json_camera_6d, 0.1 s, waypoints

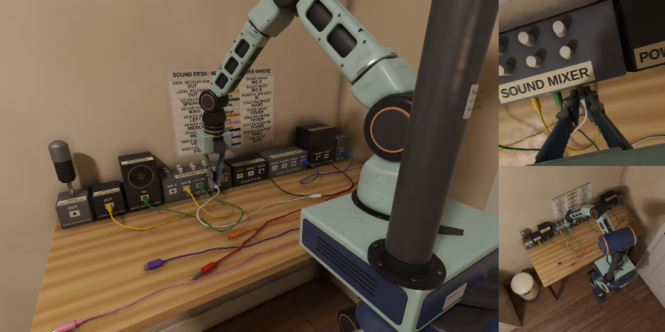R -118 51 925, -6 88 48, 88 -19 44, 12. Base. Camera 437, -2 -93 -36
{"arm": {"position": [-0.118, 0.051, 0.925], "rotation": [-0.475, -0.445, 0.759, 0.878, -0.185, 0.441], "gripper": 0.012}, "base": [0.000, 0.000, 0.000]}

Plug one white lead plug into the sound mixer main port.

{"arm": {"position": [-0.120, 0.050, 0.929], "rotation": [-0.476, -0.434, 0.765, 0.878, -0.183, 0.442], "gripper": 0.000}, "base": [0.000, 0.000, 0.000]}
